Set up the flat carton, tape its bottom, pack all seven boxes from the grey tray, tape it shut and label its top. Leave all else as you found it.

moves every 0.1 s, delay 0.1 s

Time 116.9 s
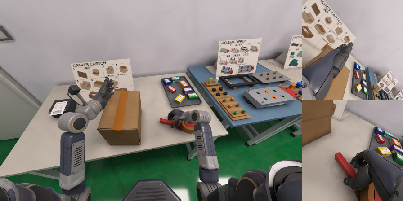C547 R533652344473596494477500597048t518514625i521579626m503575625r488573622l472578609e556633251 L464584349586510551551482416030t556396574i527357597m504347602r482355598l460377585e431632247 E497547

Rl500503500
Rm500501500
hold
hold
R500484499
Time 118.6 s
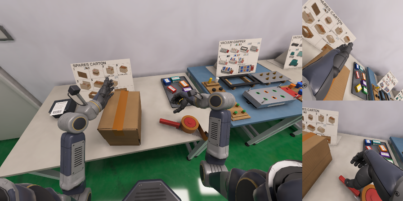C547 R531611345445583501496496600051t515514625i521580626m504579625r488579622l472582609e562629269 L464584349586510551551482416030t556396574i527357597m504347602r482355598l460377585e432632246 E497547

R497485503500509516500
R497486503499509516500
R497485503499509516500
R497485503500509516500
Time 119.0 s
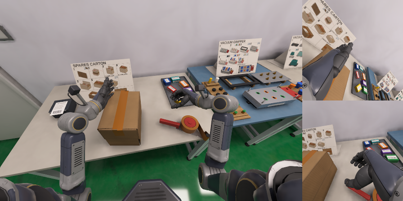C547 R529604347427568509510498599051t515514625i521580626m504579625r488579622l472582609e560630266 L464584349586510551551482416030t556396574i527357597m504347602r482355598l460377585e432632246 E497547

R496485502500509516500
R496486502500510516500
R496486503500509516500
R496486503500509516500
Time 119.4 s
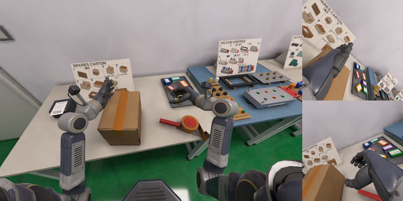C547 R527597349415548520524502597051t515514625i521580626m504579625r488579622l472582609e558631263 L464584349586510551551482416030t556396574i527357597m504347602r482355598l460377585e432632247 E497547

R496486502499509516500
R495485502500509516500
R495485503500509516500
R495486503500509516500
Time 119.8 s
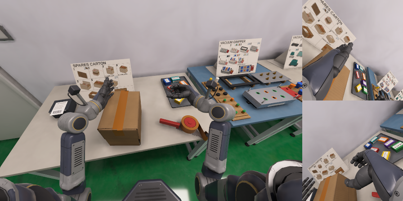C547 R524590351409527532535510593051t515514625i521580626m504579625r488579622l472582609e555632258 L464584349586510551551482416030t556396574i527357597m504347602r482355598l460377585e432632247 E497547

R495486502500509516500
R497490501500507511500
R499495499500503505500
hold
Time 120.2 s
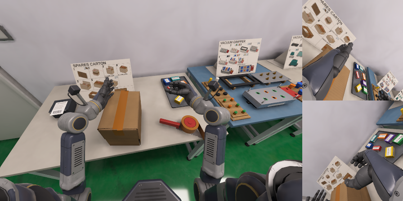C547 R523584352410510542543518589051t515514625i521580626m504579625r488579622l472582609e554633254 L464584349586510551551482416030t556396574i527357597m504347602r482355598l460377585e432632247 E497547

R500500499
hold
Rt508504500i500506500m500502500
Rt535522496i501519498m500515502r500508501l500502500
Rt551545482i504545486m500540499r498527499l496511497
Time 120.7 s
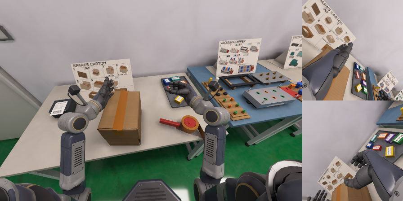C547 R523584352410509542543518589051t520516625i521583626m504580625r488580622l472582609e553633254 L464584349586510551551482416030t556396574i527357597m504347602r482355598l460377585e432632247 E497547

Rt544563465i505552475m500559487r496548489l492523492
Rt509568455i504539477m501554477r496548481l490531484
Rt487550465i502517488m501532479r497533481l493525483
Rt486524482i501507493m500513488l496515487
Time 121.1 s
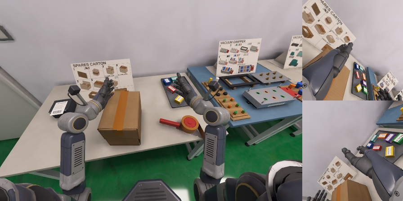C547 R523584352410509542543518589038t570588585i526638602m504645611r484632609l463610598e553633254 L464584349586510551552482416030t556396574i527357597m504347602r482355598l460377585e432632247 E497547

Rt491508495i501504496m500505494r499508493
Rt496502500r500505495l498505494
R500496499 L500497499
R500491499t498501500e502491501 L500491499e498491500
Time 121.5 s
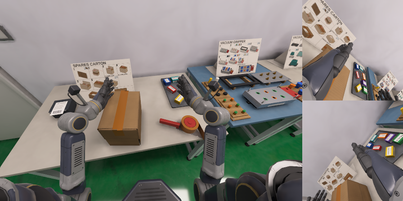C547 R523584352410509542543518589030t557603575i527644597m504653602r483644599l461621587e553633254 L464584349586510551551482416030t556396574i527357597m504347602r482355598l460377585e432632247 E497547

R500487499t501500500r500501499e501486499 L500487499e500486499
R501489499e500487499 L500489499e501488499
hold
R500499499t499501500 L500499499
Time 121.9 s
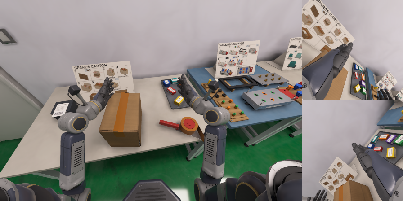C547 R523584352410509542543518589030t557603575i527644597m504653602r483645597l460623585e554633254 L464584349586510551552482416030t556396574i527357597m504347602r482355598l460377585e431632247 E497547

hold
hold
hold
B499501500
B493507499
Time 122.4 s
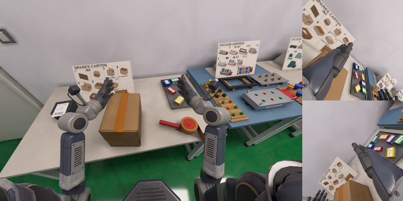C547 R523584352410509542543518589030t557603574i527644597m504653602r483645597l460623585e554633254 L464584349586510551552482416030t556396574i527357597m504347602r482355598l460377585e431632246 E497547

Rt500501500 B484517499
Rt498501500 B474527498
Rt499500500 B466535498
Rt501500500 B461541498
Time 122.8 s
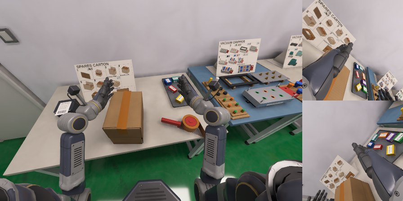C547 R522584351410509542543519589030t556604574i527644597m504653602r483645597l460623585e552633252 L463584348586510550552482416030t556396574i527357597m504347602r482355598l460377585e430632245 E497547

Rt501500500 B459544498
Rt500500501 B460543497
Rt499500500 B463539497
Rt501500500 B468533498
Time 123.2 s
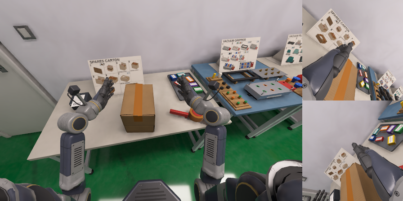C547 R523584352410509542543518589030t557604574i527644597m504653602r483645597l460623585e554633254 L464584349586510551552482416030t556396574i527357597m504347602r482355598l460377585e432632247 E497547

Rt500500499 B476525499
B486515499
Rt499500500 B495506499
hold
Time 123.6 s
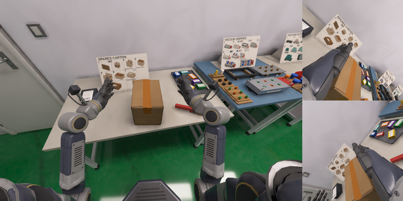C547 R523584353410510542543518589030t556604574i527644597m504653602r483645597l460623585e555633256 L464584350586510551551482416030t556396574i527357597m504347602r482355598l460377585e432632248 E497547

hold
hold
hold
hold
